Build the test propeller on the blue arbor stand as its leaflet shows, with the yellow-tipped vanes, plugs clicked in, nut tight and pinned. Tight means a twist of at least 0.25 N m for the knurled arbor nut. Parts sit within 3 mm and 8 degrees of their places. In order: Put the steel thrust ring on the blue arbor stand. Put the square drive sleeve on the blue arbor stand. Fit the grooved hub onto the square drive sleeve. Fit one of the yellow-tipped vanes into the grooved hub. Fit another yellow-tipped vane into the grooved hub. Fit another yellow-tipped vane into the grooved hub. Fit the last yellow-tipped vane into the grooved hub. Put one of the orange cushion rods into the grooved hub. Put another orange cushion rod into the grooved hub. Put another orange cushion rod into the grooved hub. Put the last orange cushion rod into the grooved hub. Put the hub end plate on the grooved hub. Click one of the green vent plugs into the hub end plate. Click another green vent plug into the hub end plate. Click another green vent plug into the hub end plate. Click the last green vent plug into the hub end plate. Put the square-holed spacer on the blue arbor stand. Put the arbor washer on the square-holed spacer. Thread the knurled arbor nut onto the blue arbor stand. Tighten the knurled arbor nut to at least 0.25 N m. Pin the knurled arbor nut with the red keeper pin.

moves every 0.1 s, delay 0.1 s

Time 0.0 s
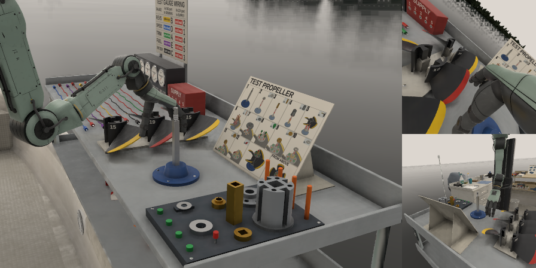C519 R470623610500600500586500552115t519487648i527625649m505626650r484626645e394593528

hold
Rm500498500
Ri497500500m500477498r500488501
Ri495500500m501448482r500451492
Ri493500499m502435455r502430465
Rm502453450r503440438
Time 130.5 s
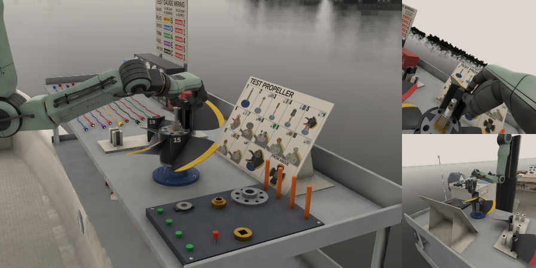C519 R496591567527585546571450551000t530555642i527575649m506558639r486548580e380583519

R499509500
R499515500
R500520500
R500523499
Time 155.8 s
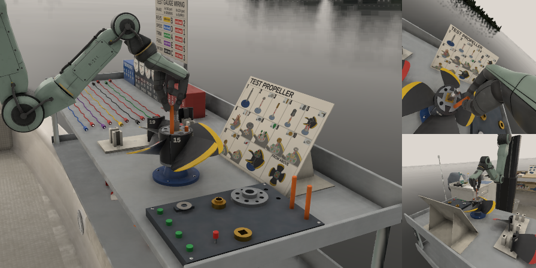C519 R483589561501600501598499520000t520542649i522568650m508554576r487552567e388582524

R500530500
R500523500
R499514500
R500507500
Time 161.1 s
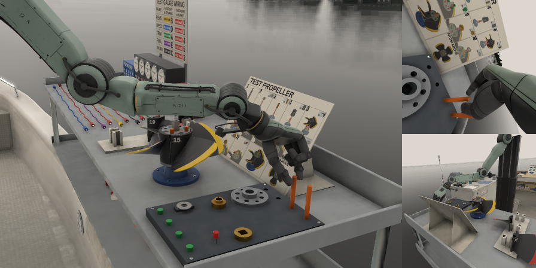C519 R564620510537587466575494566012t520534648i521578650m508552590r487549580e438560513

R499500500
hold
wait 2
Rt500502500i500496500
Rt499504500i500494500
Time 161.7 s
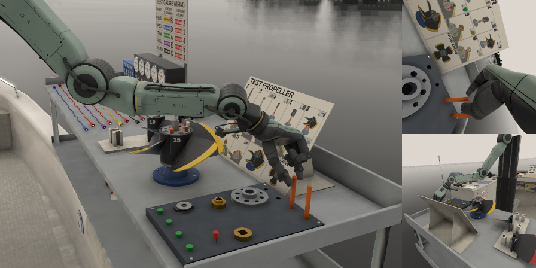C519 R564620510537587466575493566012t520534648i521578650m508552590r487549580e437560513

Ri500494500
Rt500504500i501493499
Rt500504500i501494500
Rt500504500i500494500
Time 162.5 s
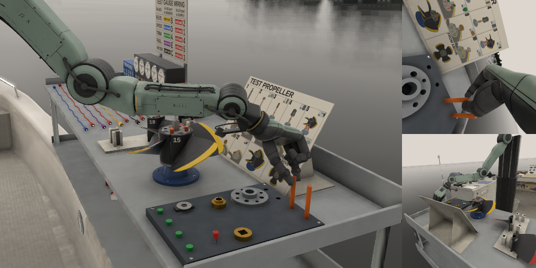C519 R564620510537587466575493566001t519540649i522567651m508552590r487549580e437560513

R500497500i502489496m500500496r500500496
R500491500m500500496r500500497
R500484500t501511497m500500496r500500497
R500478500m500500496r500500497
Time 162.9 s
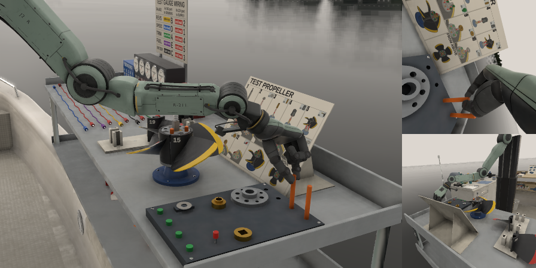C519 R564618510537587466575493566000t519541648i522567650m508552584r487549575e437560513

R496473502500499500500m500500496r500501497
R489468505500498500500
R480470510500496500500t502511497m500500496r500501497
R468477516500493500500
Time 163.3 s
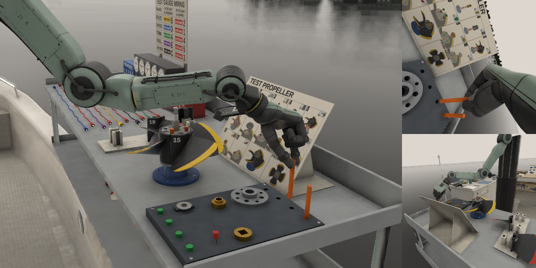C519 R562607511538586467574493567000t519542648i522567650m508553580r487550571e435562513

R459483520500491500500m500501497r500501497
R455484522500491501500
R454484523500490501500
R454485522500490501500
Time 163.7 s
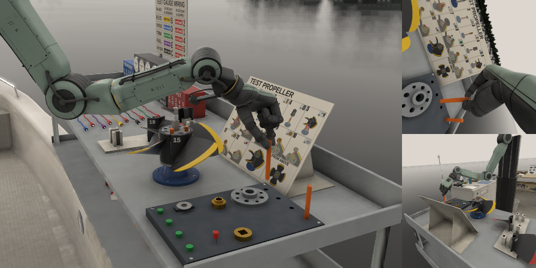C519 R545598519542586472566493575000t519542648i522567650m508553576r487551568e422571515

R454485522500490501500
R453484523500490501500
R453485523500490501500
R453485523500490501500
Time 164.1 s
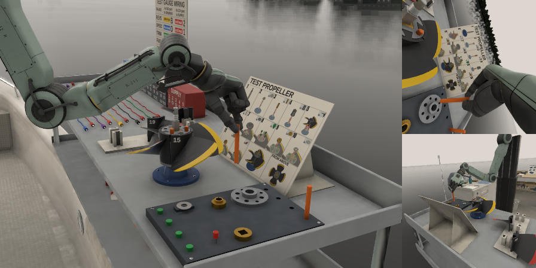C519 R525590529546586478553493584000t519542648i522567650m508554576r487551568e408577517

R454484523500490501500
R454484523501490502500
R454484522501490502500
R454485522500489501500
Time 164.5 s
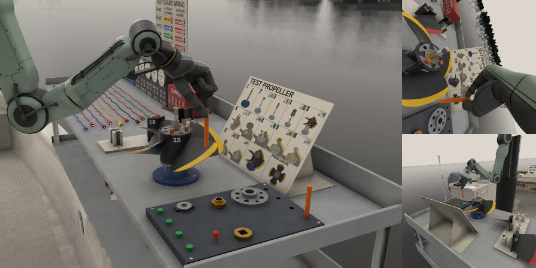C519 R504583539549586485540493591000t519542648i522567650m508554576r487551568e396581518

R454485524500489501500
R455484526500489501500
R460485530500489501500
R470489538501489501500
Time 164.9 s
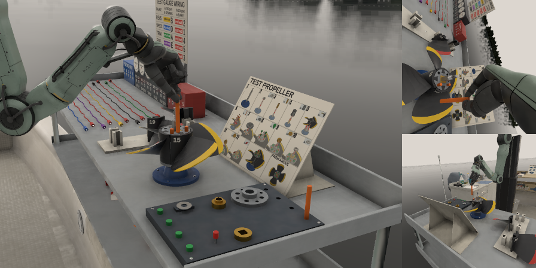C519 R484576550551586493525493597000t519542648i522567650m508554576r487551568e387582519

R482495543501489501500
R494507541500490501500
R502516533500493501500
R503517518501496501500
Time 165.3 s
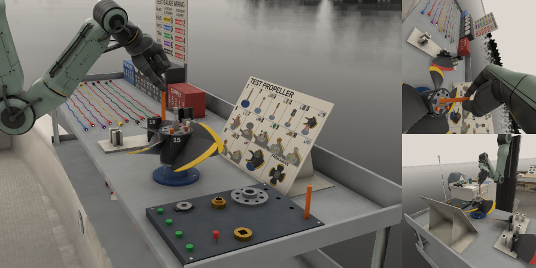C519 R475574567551586500510494599000t519542648i522567650m508554576r487551568e386583522

R501513505
R500507500
R500503500
hold
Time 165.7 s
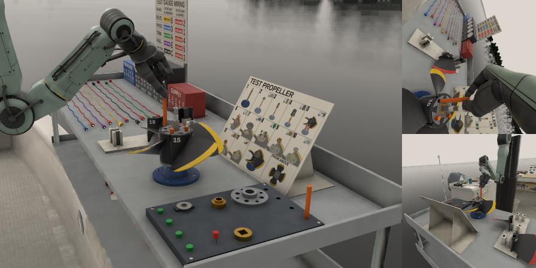C519 R476580572550586502507493600000t519542648i522567650m508554576r487551568e384583522

hold
R500500500
hold
hold
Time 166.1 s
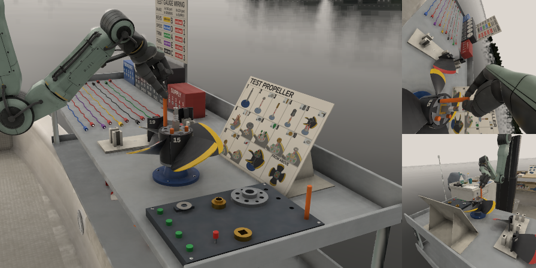C519 R476580572550586502507493600000t519542648i522567650m508554576r487551568e384583522

hold
R500503501
R500505501
R500506500
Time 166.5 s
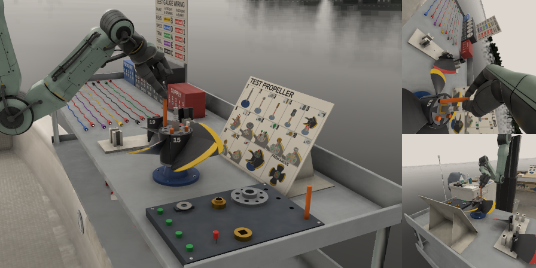C519 R476581572550586503507493600000t519542648i522567650m508554576r487551568e384583521

R500507500
R500506500
R500505500
hold
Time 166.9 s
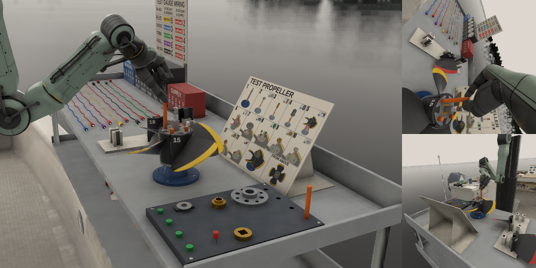C519 R476583572550586502507493600000t519542648i522567650m508554576r487551568e382583521

R500501500499500501500t503511497r500501500
hold
R500500501500500500500
hold
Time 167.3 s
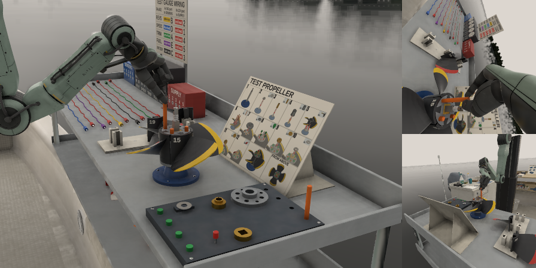C519 R476584572550587502507494600000t520542648i522567650m508554576r487551567e382583521

R500500500
hold
hold
R500505500
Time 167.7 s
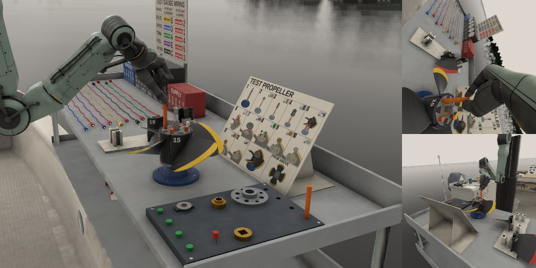C519 R476584572550587502507494600000t520542648i522567650m508554576r487552567e382583521

R500512500
R500521500
R500527500
R500530500
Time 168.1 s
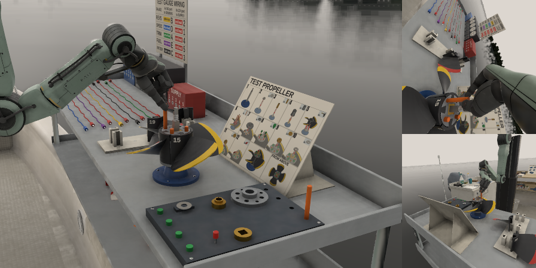C519 R476591572550587502507494600000t520542648i522567650m508554576r487552567e379583520

R499529500
R499522500
R499514500
R500507500
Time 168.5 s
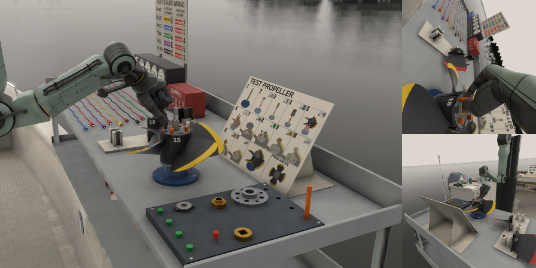C519 R476602572550587502507494600000t520542648i522567650m508554576r487552567e373584519

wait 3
Rt501506498i501495498
Rt499500500i500499500
Rt500499500i500501500
hold
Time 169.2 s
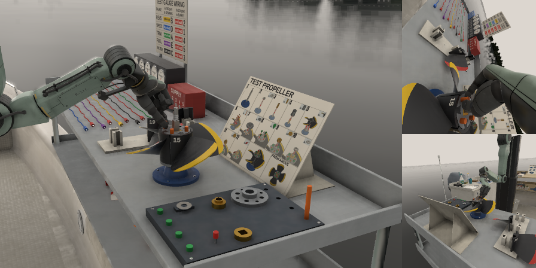C519 R476603572550587502507494600000t520541648i522568650m508554576r487552567e373584518

Rt501499500i500501500
hold
Rt500495500i499505500m500500501r500500501
Rt500494500i499508500m500500502r500498505
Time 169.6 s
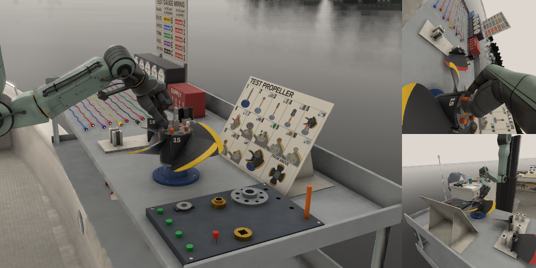C519 R476603572550587502507494600003t520539648i522569650m508554576r487552567e373584518

Rm500499508r500497508
Rt500499500m500499506r500497508
Ri499502500m500497506r500499506
Rm500498505r500500504
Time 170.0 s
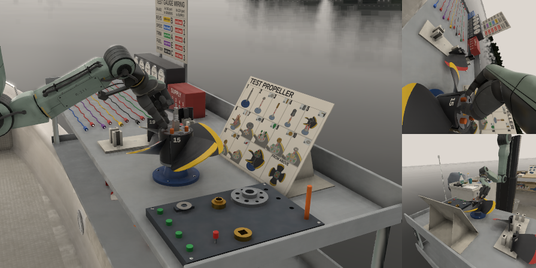C519 R476603572550587502507494600012t520534648i521577650m508552582r487549575e373584518

Rr500500503
R500499500
R500496500m500501502
R500490500
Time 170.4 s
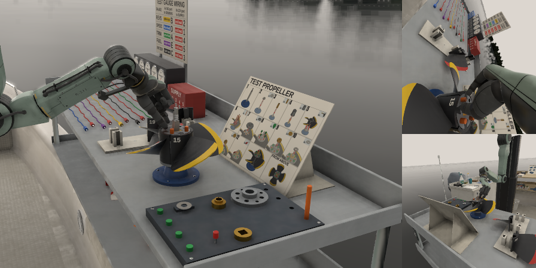C519 R476603572550587502507494600011t520535648i520578650m508550587r487548579e373584518

R500479500
R500468500m500501502
R502460499
R504456497500501500500
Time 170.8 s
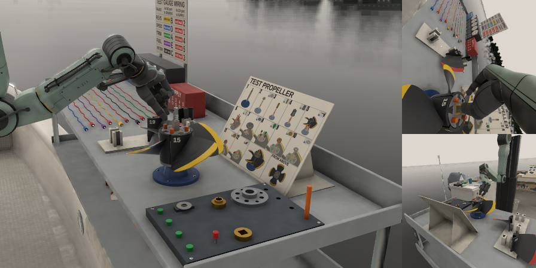C519 R476594572550586502507494600011t520535648i520578650m508551588r487548580e376583519

R514467490500504500500
R529488478500509501500
R539503470500513501500
R542509467500514500500
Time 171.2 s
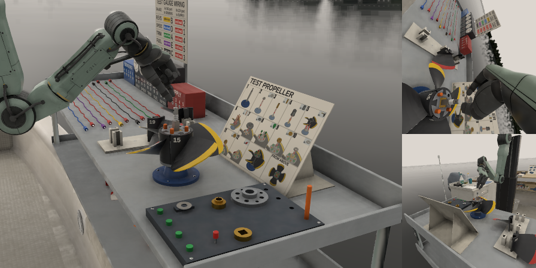C519 R483581567550587499514493599011t520535648i520578650m508552590r487548580e387582522

R542512467500514499500
R542512467499514499500
R542512467499513499500
R542512467500513499500
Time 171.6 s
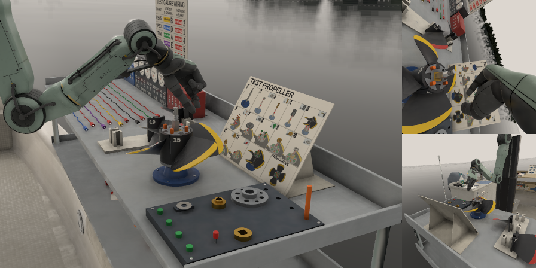C519 R501586552548587489534493594011t520535648i520578650m508552590r487548580e395581521

R542513467500514499500
R542513467499514499500
R542512468499514499500
R542512468499514499500
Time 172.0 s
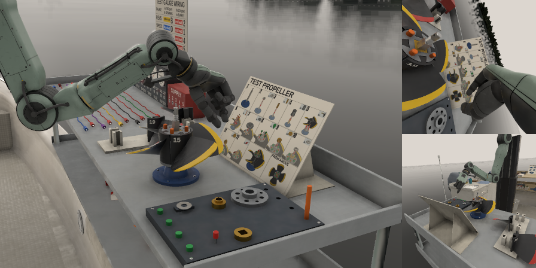C519 R519592537545587479552494585011t520535648i520578650m508552590r487548580e404578519

R542512467499514499500
R542512467500513499500
R542512468500513499500
R543512467499514499500
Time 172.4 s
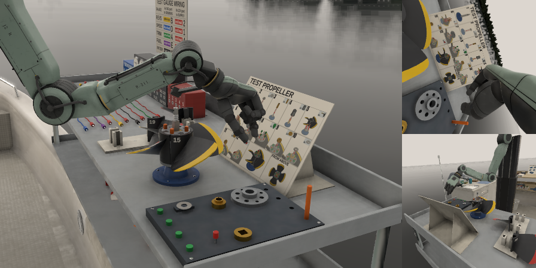C519 R538597523539587471568494573011t520535648i520578650m508552590r487548580e416574517

R542512467499514499500
R542512468500513498500
R539512470500512498500
R535512473499511499500
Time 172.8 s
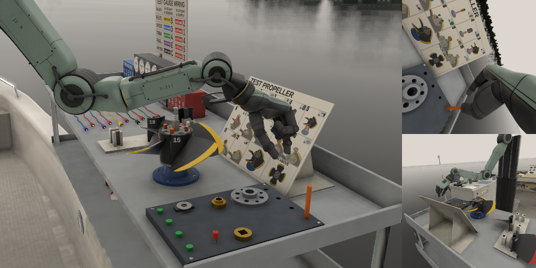C519 R556602508532587463582494557011t520535648i520578650m508552590r487548580e431565514

R531513476499510499500
R522520483499507498500
R512529491
R504528497500501499500
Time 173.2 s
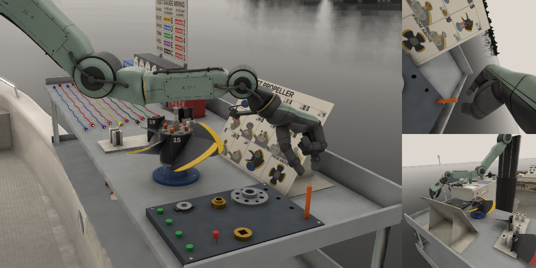C519 R569609497527587458589494545011t520535648i520578650m508552590r487548580e443555512

R500520499
R499514500
R500509501
R500505501
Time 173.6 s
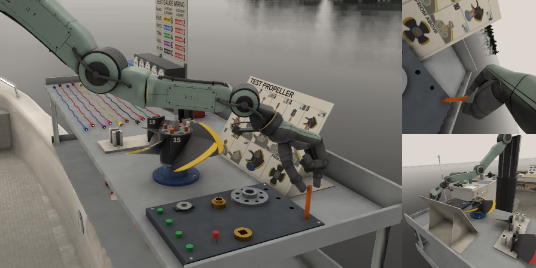C519 R570619496527587458590493544011t520535648i520578650m508552590r487548580e445552511

hold
hold
hold
hold
R500501500
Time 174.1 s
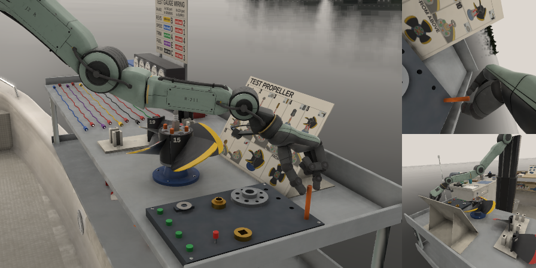C519 R570620496527587458589493544011t520535648i520578650m508552590r487548580e446552511

R500502501499501500500
hold
R500500501500500500500
R500500500
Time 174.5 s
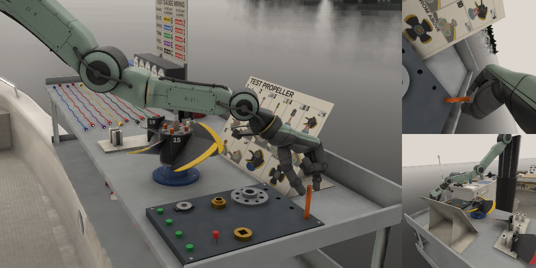C519 R570620497527586457590493543011t520535648i520578650m508552590r487548580e446552512

hold
Rt500501500i500498500
Rt500504500i501495500
hold
Rt500504500i501495500
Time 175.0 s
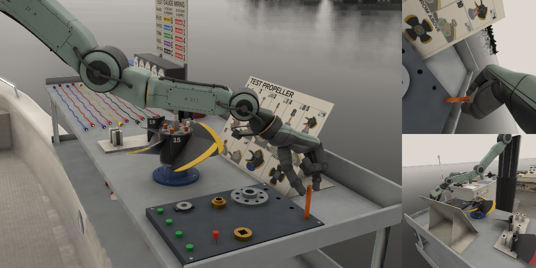C519 R570620497527586457590493544009t520536648i521576650m508552590r487548580e446552512

Rt499503500i500495500
Rt499503500i500495500
Rt500503500i501495500
Rt500504500i501495500
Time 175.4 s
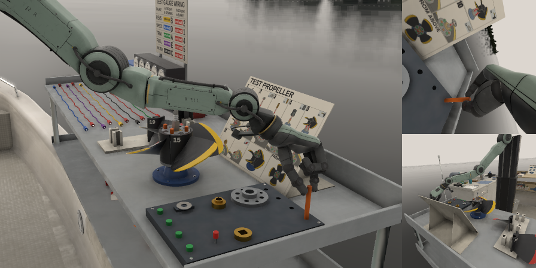C519 R570620497527586457590493544002t519540648i521570650m508552590r487548580e446552512

Rt501503499i501497499
Rt501507498i501492497m500500497r500500497
Rt502512496i502488495m500499496r500500496
Rt501512496
